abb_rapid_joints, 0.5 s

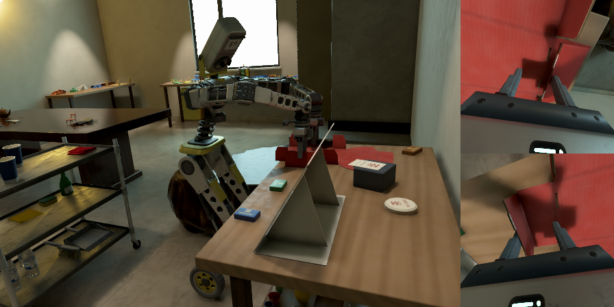R joints 97 20 -114 79 99 -74 57, 505 -111 59, 0 -7 -100, 1 100 -7, 60. L joints 83 28 -92 81 82 -87 53, 507 145 53, 0 7 -100, 0 100 7, 60. Torso joints 377. Base. Camera 872 -1548 537, -43 85 -30, 90 43 -8
T_ROB_R: MoveAbsJ [97.4,20.3,-114.2,79.1,99.1,-73.9,56.5], vmax, fine, tool0;
T_ROB_R: g_MoveTo 60.5;
T_ROB_L: MoveAbsJ [82.6,28.5,-92.2,80.7,82.3,-86.6,52.7], vmax, fine, tool0;
T_ROB_L: g_MoveTo 60.3;
Set_torso [377.5];
Set_base [0.0,0.0,0.0];

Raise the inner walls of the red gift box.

T_ROB_R: MoveAbsJ [96.5,16.2,-114.7,76.5,100.3,-71.9,57.9], vmax, fine, tool0;
T_ROB_R: g_MoveTo 60.2;
T_ROB_L: MoveAbsJ [82.4,28.3,-92.2,80.3,82.1,-86.3,52.4], vmax, fine, tool0;
T_ROB_L: g_MoveTo 60.2;
Set_torso [376.1];
